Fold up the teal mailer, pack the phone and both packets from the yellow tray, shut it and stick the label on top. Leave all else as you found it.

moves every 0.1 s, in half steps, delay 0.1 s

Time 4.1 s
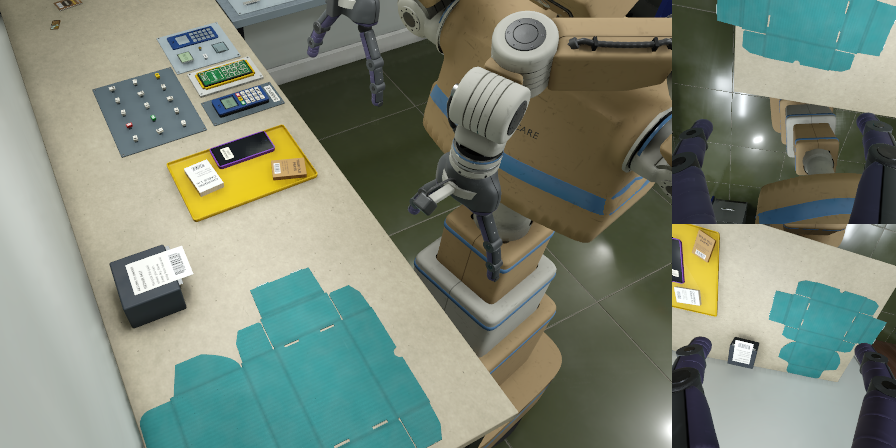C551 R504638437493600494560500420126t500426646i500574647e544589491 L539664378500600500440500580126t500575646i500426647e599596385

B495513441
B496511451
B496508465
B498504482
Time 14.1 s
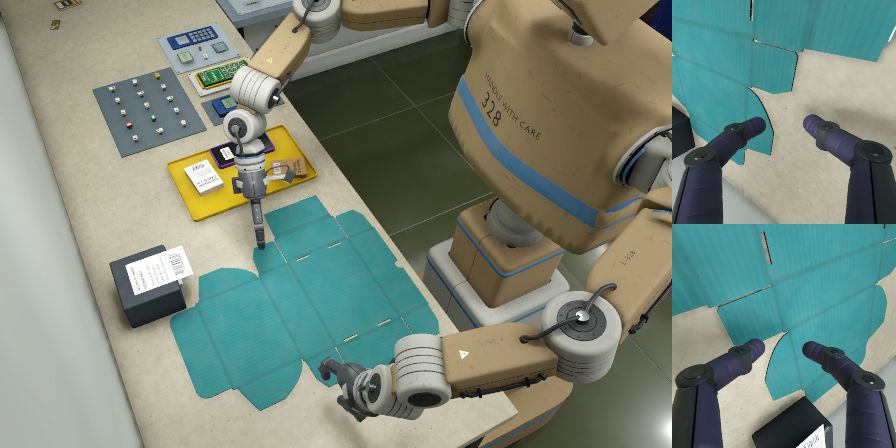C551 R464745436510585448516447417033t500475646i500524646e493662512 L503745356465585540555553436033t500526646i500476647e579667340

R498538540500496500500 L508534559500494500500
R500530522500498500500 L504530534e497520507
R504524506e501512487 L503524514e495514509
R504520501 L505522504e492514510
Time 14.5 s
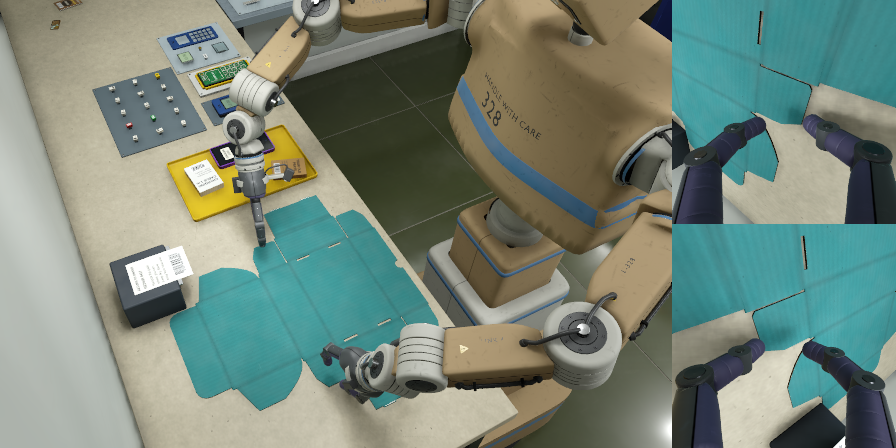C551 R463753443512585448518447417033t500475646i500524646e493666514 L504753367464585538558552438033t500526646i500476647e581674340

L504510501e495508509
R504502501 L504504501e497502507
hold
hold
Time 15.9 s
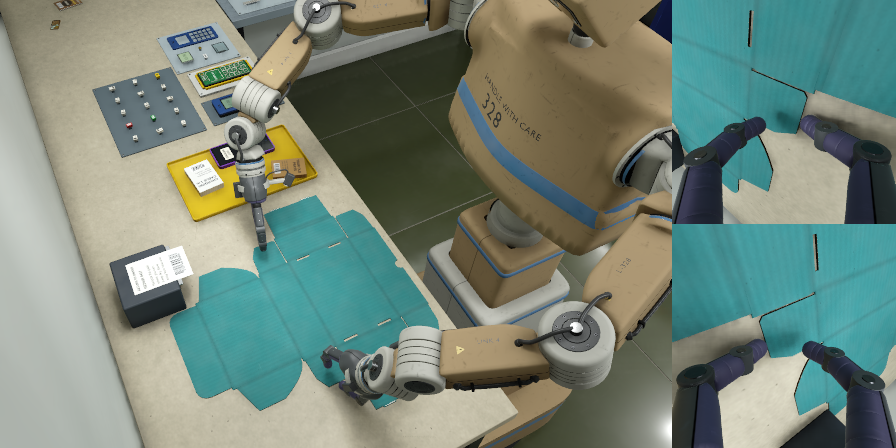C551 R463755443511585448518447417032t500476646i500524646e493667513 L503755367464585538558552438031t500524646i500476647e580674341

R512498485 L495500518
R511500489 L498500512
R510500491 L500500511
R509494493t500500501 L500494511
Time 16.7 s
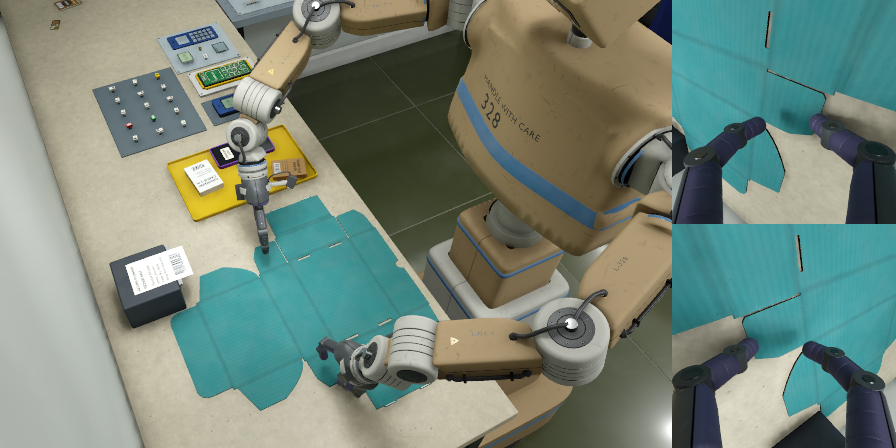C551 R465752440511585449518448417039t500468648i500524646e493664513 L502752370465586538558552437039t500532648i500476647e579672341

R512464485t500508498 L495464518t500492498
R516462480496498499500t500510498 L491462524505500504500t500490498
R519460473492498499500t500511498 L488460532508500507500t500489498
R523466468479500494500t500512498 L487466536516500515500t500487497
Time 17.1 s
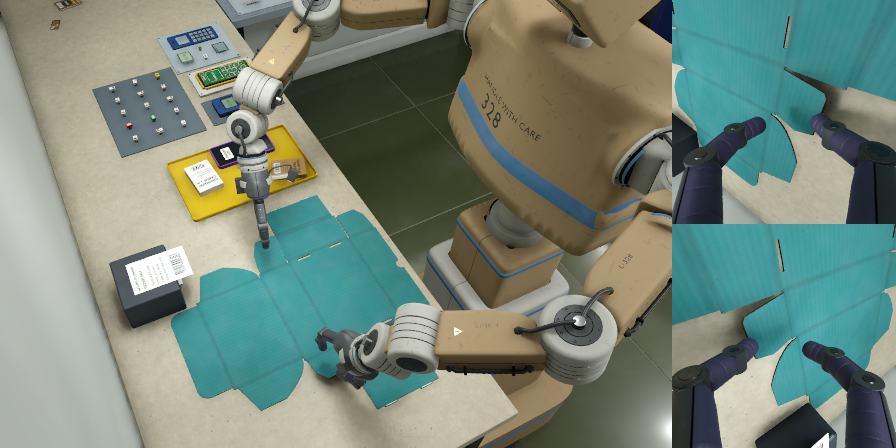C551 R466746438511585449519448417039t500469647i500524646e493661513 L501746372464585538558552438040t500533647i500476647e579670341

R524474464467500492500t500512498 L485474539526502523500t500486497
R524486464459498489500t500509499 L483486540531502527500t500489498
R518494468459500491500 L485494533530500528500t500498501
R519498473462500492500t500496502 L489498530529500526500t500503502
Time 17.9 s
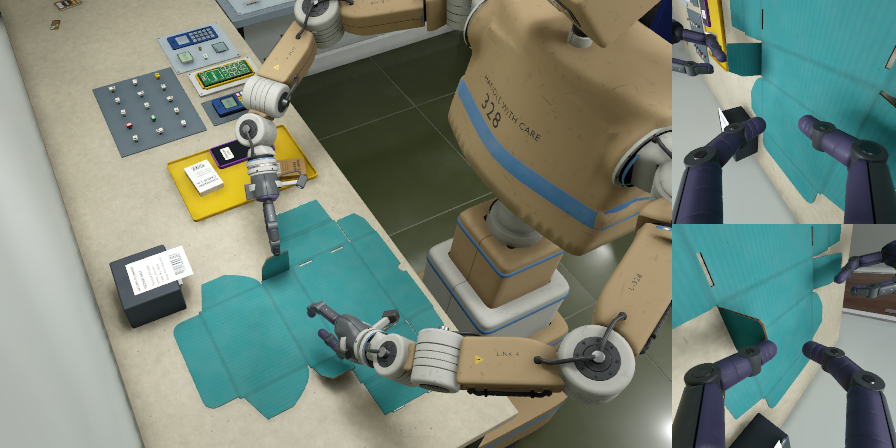C551 R474740424518561423514421441021t500487642i500524646e494672519 L494741386446561558541579455031t500523646i500476647e585681340

R521536461534500506500t500482505 L476528540475498476500
R517532460537500510500t500487503 L479530537471498474500
R517528468535500509500 L487528529472500477500
R515524478528500506500 L491524522477500481500
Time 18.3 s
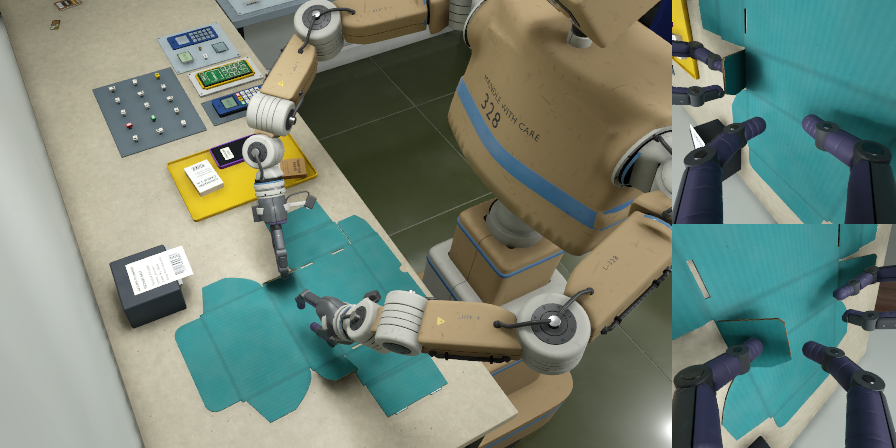C551 R477748416514578439517437424038t500470647i500524646e495669502 L490748394458578546553563443032t500525646i500476647e570676353

R511520487519502505500t500499500 L495518513485500488500
R507512494t500501500 L500510506493500495500
R504500501505498504500t500501500 L506500500494502498500
R501476520507490511500t500502500 L519474488487510499500
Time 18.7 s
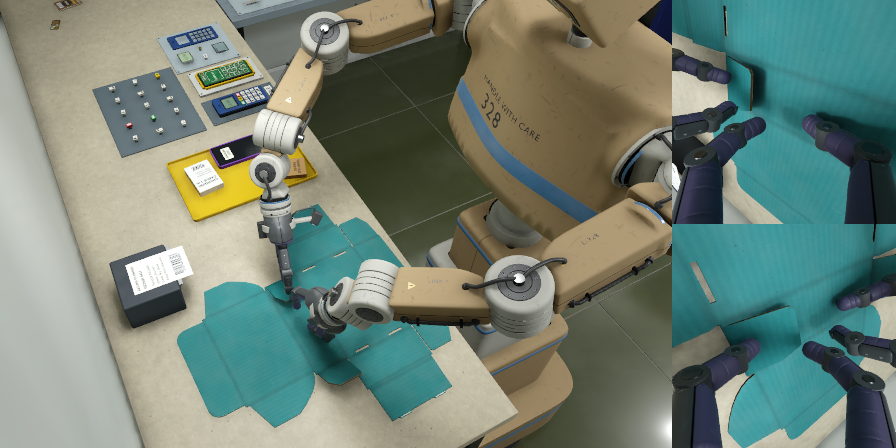C551 R478752414512585448519447417037t500471647i500524646e497668495 L488752396464585539557553438032t500525646i500476647e566675360

R498454538514480518500t500502500e493440506 L530452477477518500500
R495452547520476520500t500502499 L537452469472524496500
R494466549524476520500t500502499 L539466466470524489500e488444510
R494482545528480517500 L534482468471520487500e480452524
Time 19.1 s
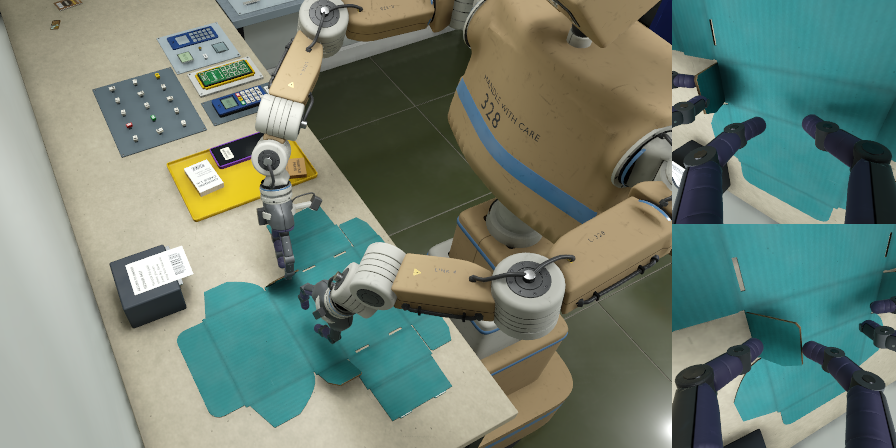C551 R477746421508590457534457416035t500473647i500525646e496658497 L493746391469590530550543425032t500525646i500476647e566668356

R493490540530484516500t500501500 L530492471468516483500
R495502530532492517500 L524504477467508481500
R496512522532500517500 L518512486468500482500
R499508513521502512500 L512508492480498490500
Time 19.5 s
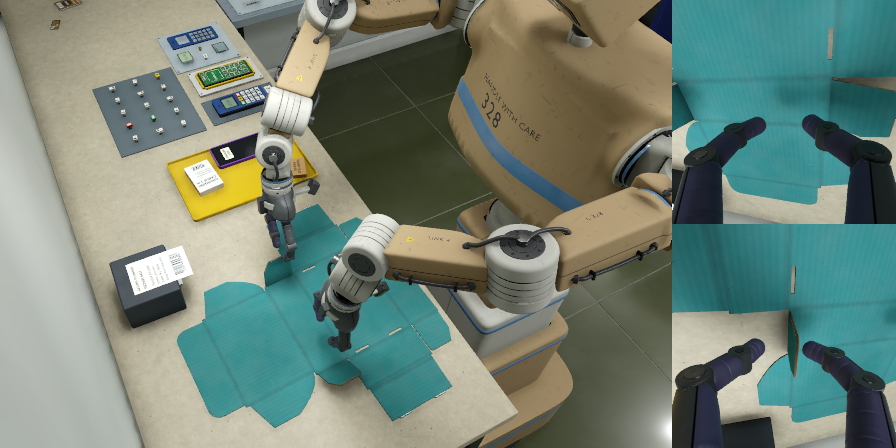C551 R475745430498598481548484414033t500475646i500525646e500651487 L499745384484598509545516412032t500525646i500476647e561659367

R502500505
L506496500498500499500
hold
L503498503
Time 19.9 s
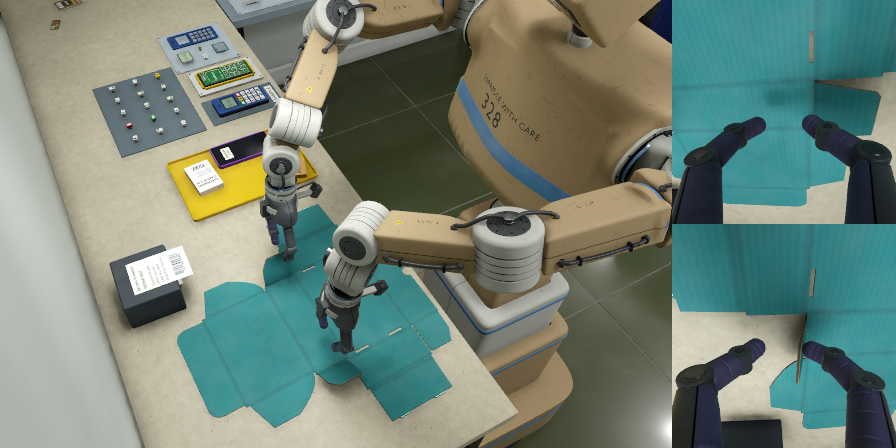C551 R474746431495599487547491412033t500475646i500525646e501651485 L500746382487599503545509411032t500525646i500476647e560659369

hold
hold
hold
hold
L505496498
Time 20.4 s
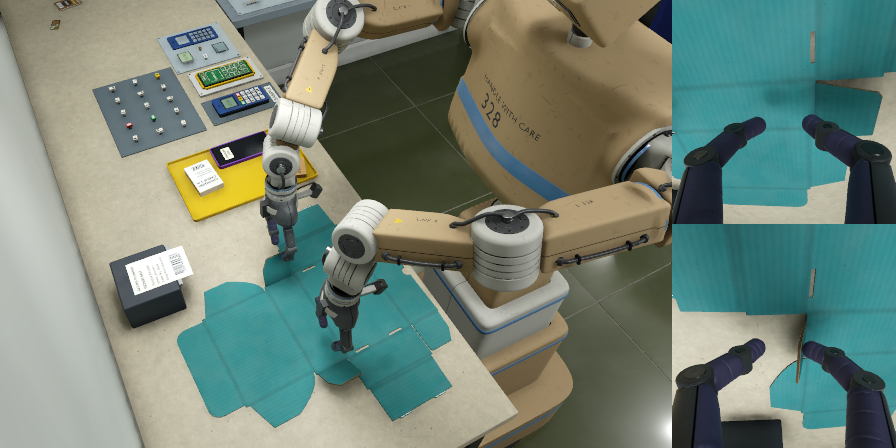C551 R474746431495599487547491412033t500475646i500525646e501651485 L500746383487599503545509411032t500525646i500476647e560659369

R504496501
L506496500
L506496500
hold
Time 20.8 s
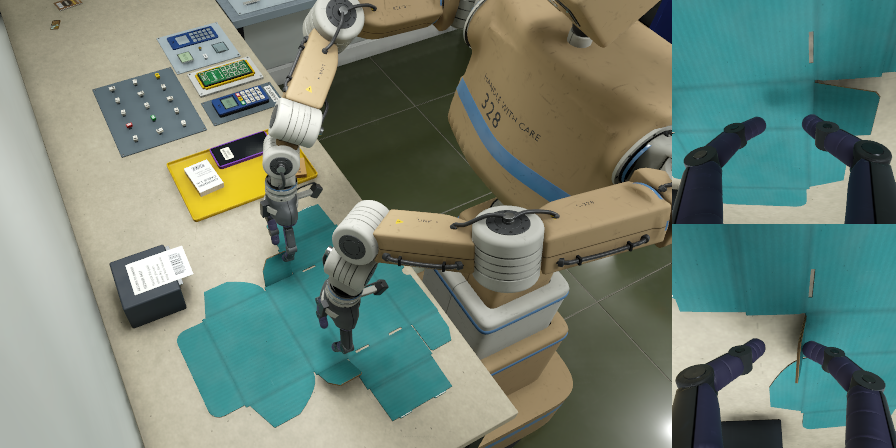C551 R474746431495599487547491412033t500475646i500525646e501651485 L500746382487599503545509411032t500525646i500476647e560659368

hold
R504462501 L504462501
R504434501 L504434501
R503444503 L506446502
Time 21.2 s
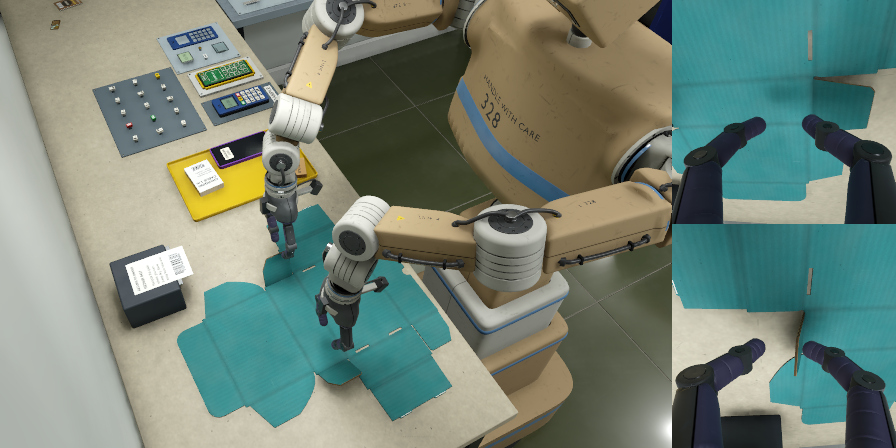C551 R474739431494599487547491412033t500475646i500525646e501646487 L500739382486599503545509411032t500525646i500476647e560655368

L506482500
R502496501
L504498500
hold
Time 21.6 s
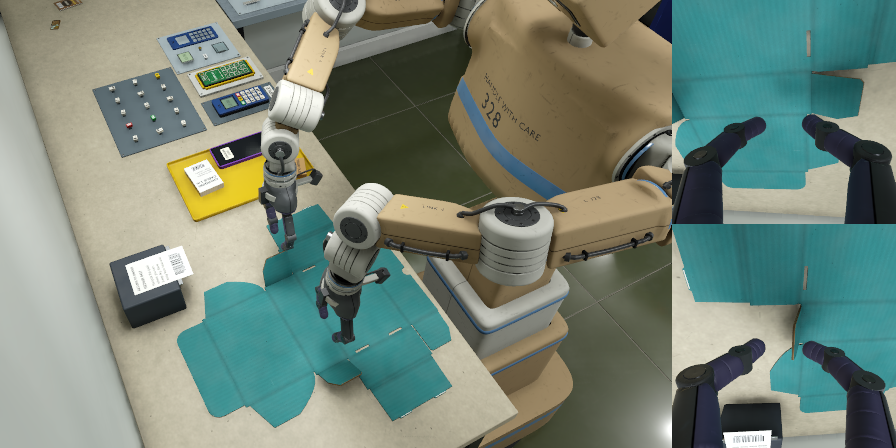C551 R474737431495599487547491412033t500475646i500525646e501645487 L500737382487599503545509411032t500525646i500476647e560654368

hold
R502490488485508490500 L516498474518488509500
R501484475468516477500 L527496446539476517500
R501482468461518472500 L531494430547470522500
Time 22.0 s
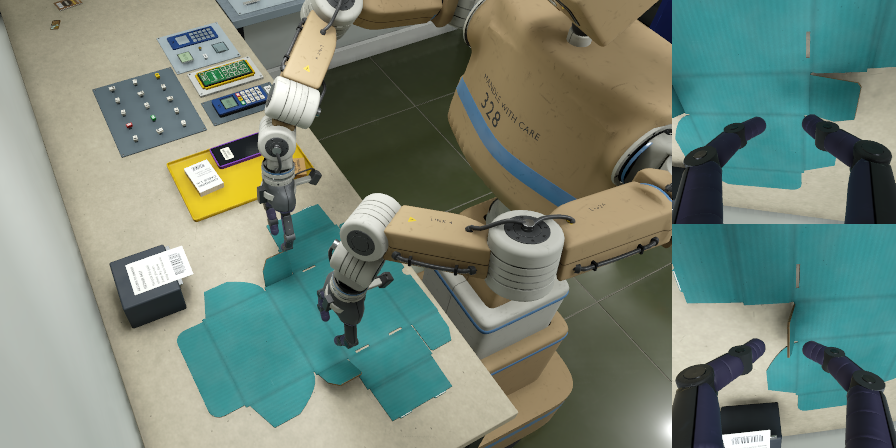C551 R475735429501597476541478412033t500475646i500525646e499647491 L503736378480597514552522417032t500525646i500476647e567656354

R500482472461518474500 L533498431547472522500
R493492491464516478500 L534516434540476517500
R484504509469514480500 L533538440529482513500
R481522523481508488500 L525556456516490508500
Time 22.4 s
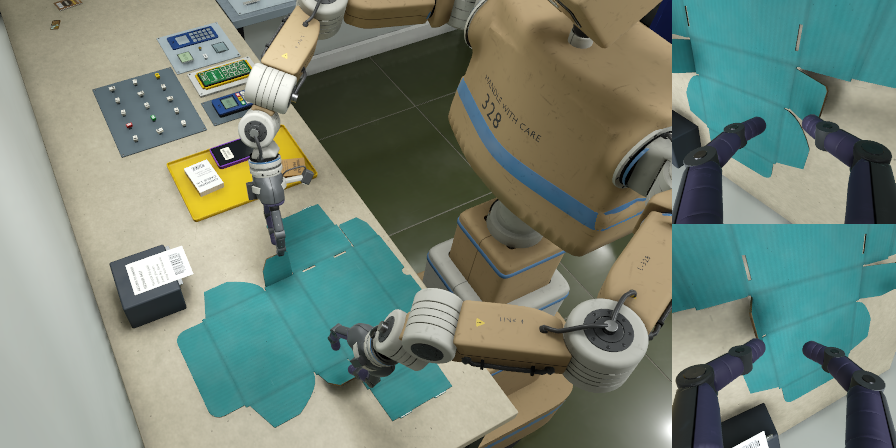C551 R473734425513587452525450417033t500475646i500525646e494654504 L508740364464586535560550438032t500525646i500476647e587667334

R483536528 L516564476
R495538513498500499500 L500548504
R505534498 L490528526
R509518493 L489508524
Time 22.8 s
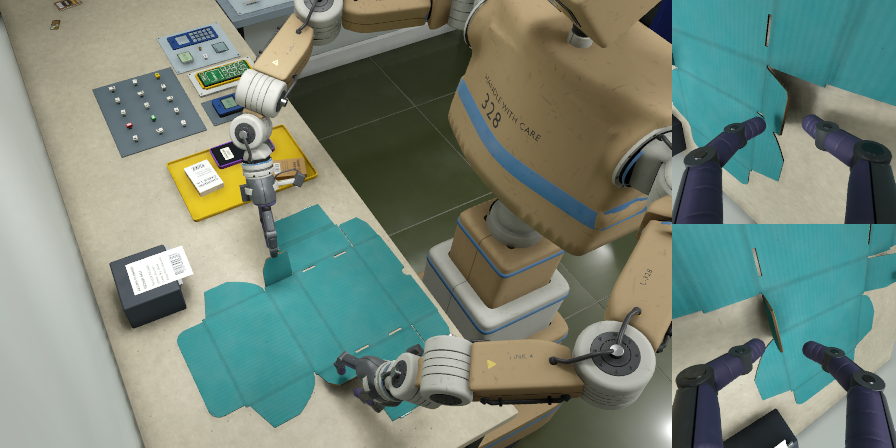C551 R471742427514585449523447418033t500475646i500525646e494660505 L509751363462585538560553440032t500525646i500476647e588673334

hold
hold
hold
hold
hold
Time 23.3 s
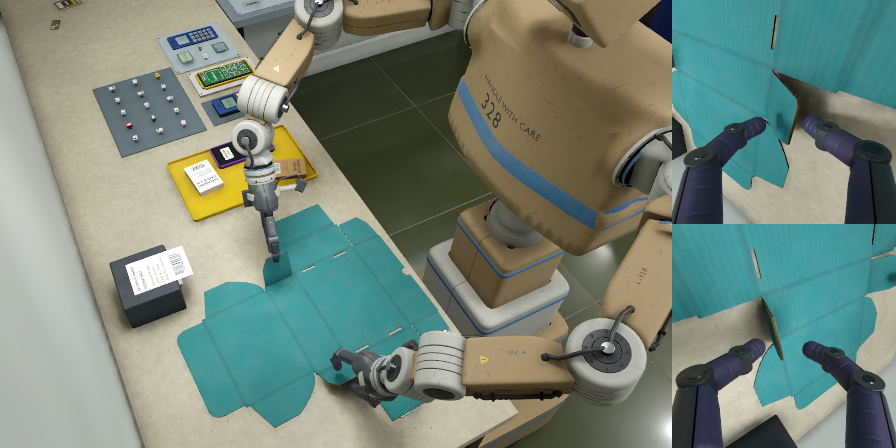C551 R471742426514585449523447418033t500475646i500525646e494661505 L508751364462585537560553440032t500525646i500476647e587674335

L501496503
L500496504
hold
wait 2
R509500493 L495486513
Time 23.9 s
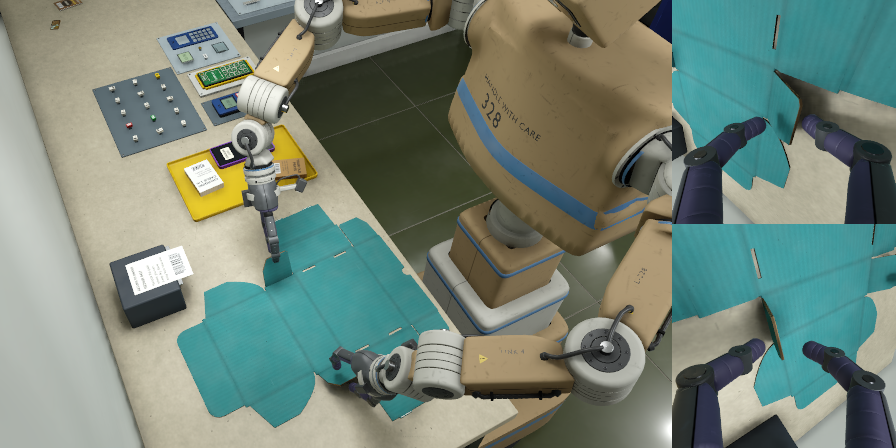C551 R471742426514585449523447418033t500475646i500525646e494661505 L508751364462585537560553440032t500525646i500476647e587674335

R515500484 L489472524
R511498487498502499500 L488466525502500501500e482480508
R505496498494502498500 L491468524505500504500
R505494504482500495500 L491470524512500513500
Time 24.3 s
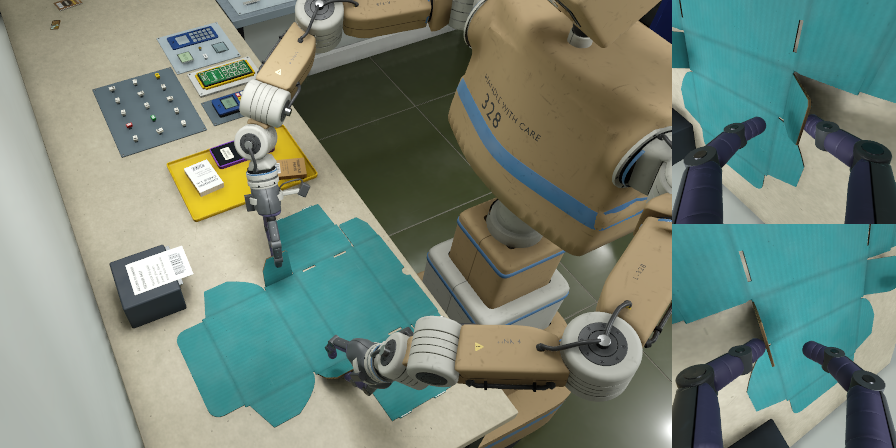C551 R473743424514584448522446419033t500475646i500525646e494662504 L505745369461584539559555441032t500525646i500476647e585671336

R505492504469498492500 L493474525522500521500
R510490495463500490500 L493478525526500527500
R514490486465500491500 L493486523526500527500
R518492481467500492500e505538521 L493492523524500526500
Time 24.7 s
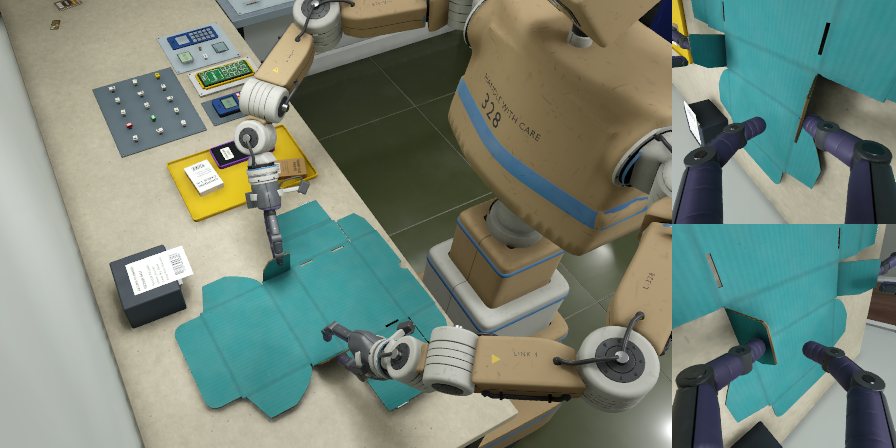C551 R475741422519568430518427434033t500475646i500525646e494670514 L503741374448568552549573452033t500525646i500476647e593677332

R516496480473500492500 L491498522520500520500
R520504476491500496500 L487504529508500507500
R521510467507500503500 L479508537494500493500
R524516460523500507500 L476516540483500483500
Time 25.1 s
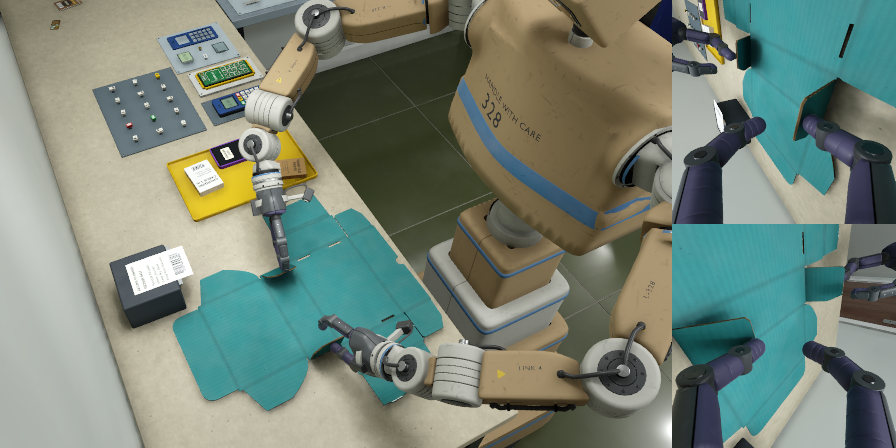C551 R478742416521562424517422440033t500475646i500525646e495673512 L499742380444562556544579457033t500525646i500476647e592681335

R524524460533500508500 L476524540475500476500
R520528465536500512500 L478528535471500474500
R517530472534500511500 L482528530473500475500
R512526481527502508500 L487526523480498480500
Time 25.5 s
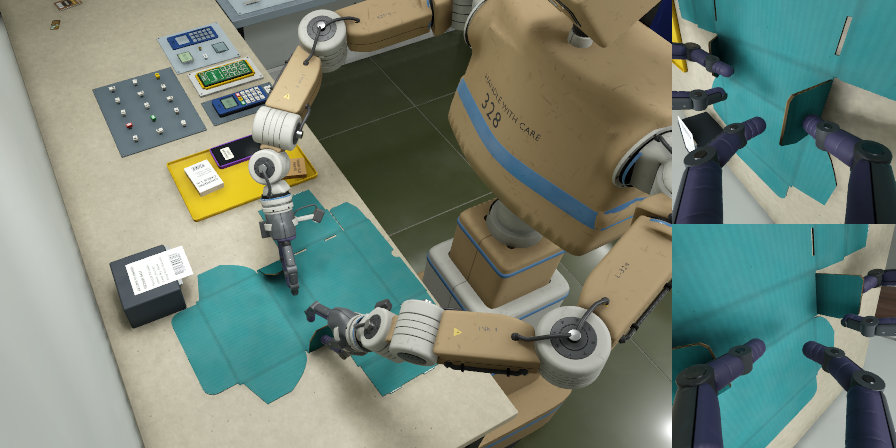C551 R482748409517578439521437425033t500475646i500525646e496670499 L495748386455578545555563445033t500525646i500476647e580678342

R509520488519502507500 L494520515486498486500
R506510496 L499512508492500493500
R503498503505498504500 L503500503494502498500
R500476522507490509500 L516476491487510499500
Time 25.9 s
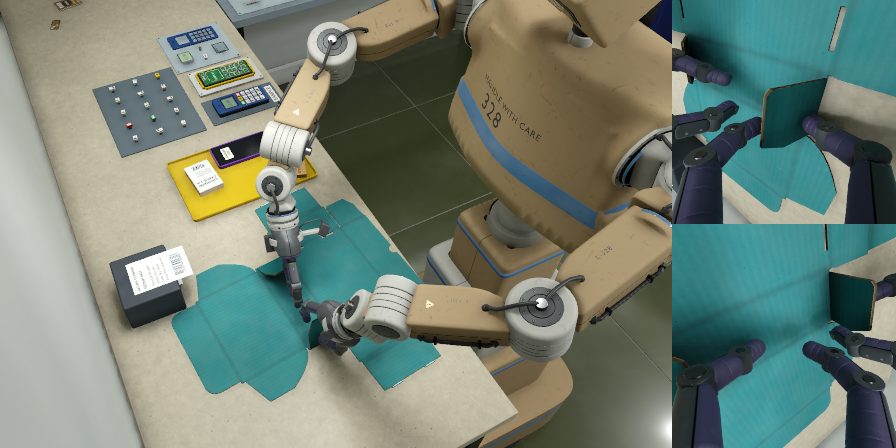C551 R483752407514585449523447418033t500475646i500525646e500669488 L493752389463585537560553440032t500525646i500476647e572675351

R497454535511482517500 L529454481479518499500
R494454545518478520500 L536454473474522495500
R492466548523476519500 L539466470472522489500
R492480548527478519500 L538480467469520486500
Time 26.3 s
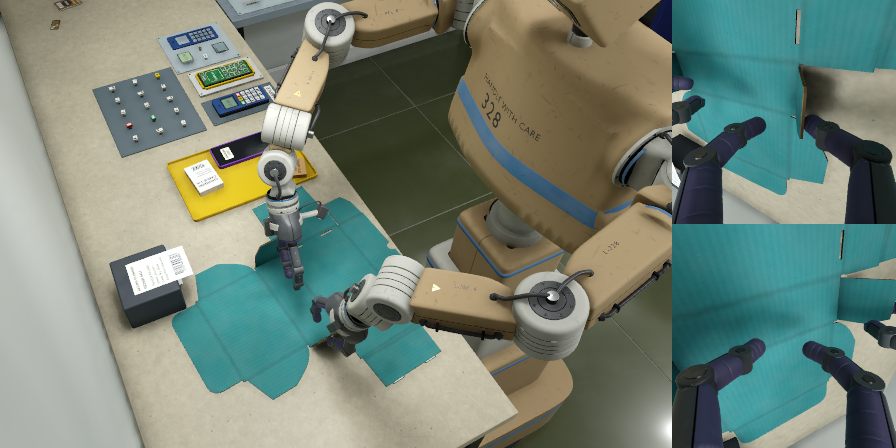C551 R481745414509591459539459417033t500475646i500525646e498660490 L499745384469591528553541426033t500525646i500476647e572669348

R492492544532484518500 L532492472468516482500
R494504534533492519500 L526502478467510479500
R493510523532498518500 L519510484468502482500
R497508514521502512500 L512508492479498488500
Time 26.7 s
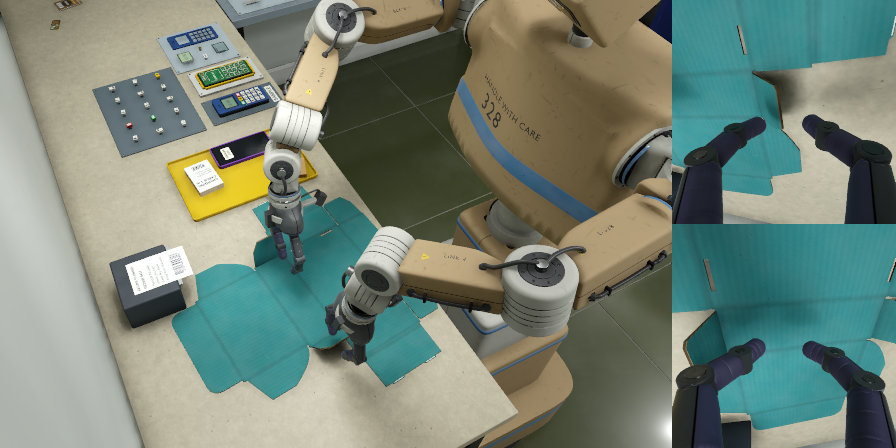C551 R478745423498599483551487415033t500475646i500525646e503653481 L506745377484599506549513414032t500525646i500476647e566661356

hold
L504498501496500499500
hold
R503492503 L504490501500500500500
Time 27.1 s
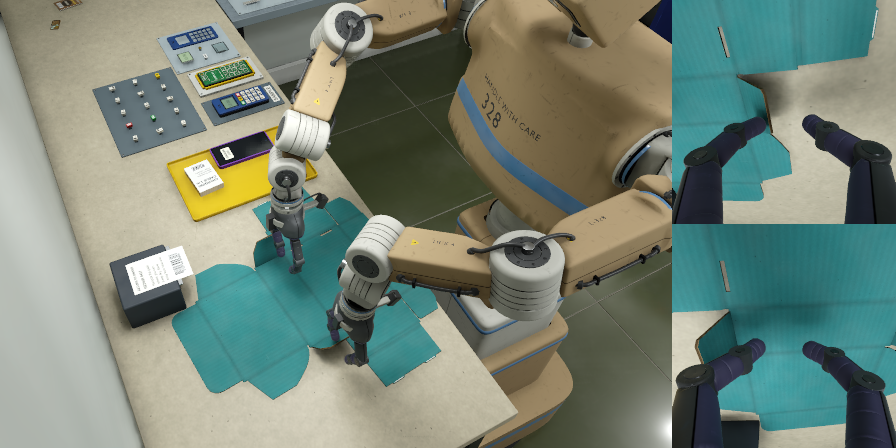C551 R478746424496599487551491414033t500475646i500525646e504653479 L506746376487599502550508414032t500525646i500476647e564660359

R503462503e505472498 L504462501e500472500
R504436501e504456501 L504436501e500446500
R505448504 L504448501e500458506
R505480504
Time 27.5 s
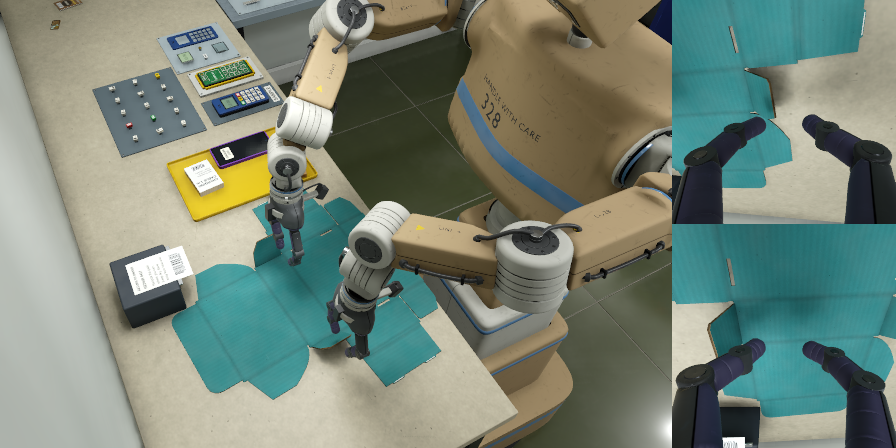C551 R478737424495599487551491414033t500475646i500525646e505646480 L506736376486599502550509414032t500525646i500476647e565652358

hold
hold
hold
hold
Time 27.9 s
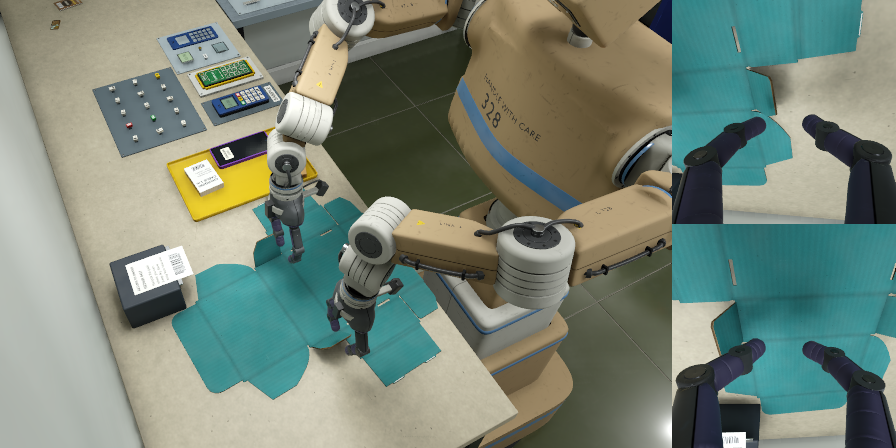C551 R478737424496599487551491414033t500475646i500525646e505646480 L506737376487599502550509414032t500525646i500476647e565652359

hold
L504496501
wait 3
R487488517482508487500 L501496509522486510500
R471480532462518471500 L496492516541472522500
R461478541451520464500 L495494518550466525500
